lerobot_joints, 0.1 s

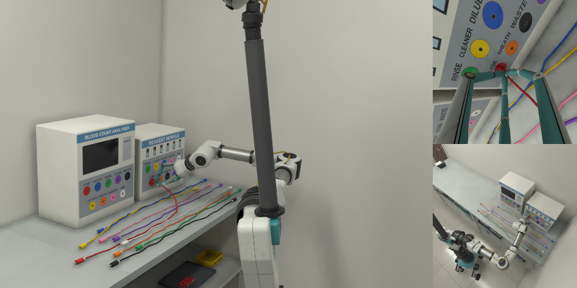R joints 81 109 -68 100 -101 40 23, 566 -684 982, 77 -29 -57, -52 23 -82, 4, tips 0 -6 198, 8 5 199, -8 5 199. Torso joints 221. Base. Camera -2 1280 1660, 15 -96 -23, -98 -17 6
{"j1.pos": 80.9, "j2.pos": 108.5, "j3.pos": -67.9, "j4.pos": 99.6, "j5.pos": -101.0, "j6.pos": 39.9, "j7.pos": 22.7, "grip.pos": 2, "thumb_x.pos": 0.0, "thumb_y.pos": -6.1, "thumb_z.pos": 197.9, "index_x.pos": 8.3, "index_y.pos": 4.7, "index_z.pos": 199.2, "middle_x.pos": -8.1, "middle_y.pos": 4.6, "middle_z.pos": 199.1, "t1.pos": 221.1, "forward.pos": 0.0, "left.pos": 0.0, "turn_left.pos": 0.0}

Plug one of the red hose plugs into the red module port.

{"j1.pos": 80.9, "j2.pos": 108.6, "j3.pos": -67.9, "j4.pos": 99.6, "j5.pos": -100.9, "j6.pos": 39.9, "j7.pos": 22.6, "grip.pos": 0, "thumb_x.pos": 0.0, "thumb_y.pos": 0.6, "thumb_z.pos": 195.6, "index_x.pos": -5.6, "index_y.pos": -2.8, "index_z.pos": 193.8, "middle_x.pos": 4.9, "middle_y.pos": -2.7, "middle_z.pos": 193.9, "t1.pos": 221.0, "forward.pos": -0.2, "left.pos": 0.0, "turn_left.pos": 0.0}
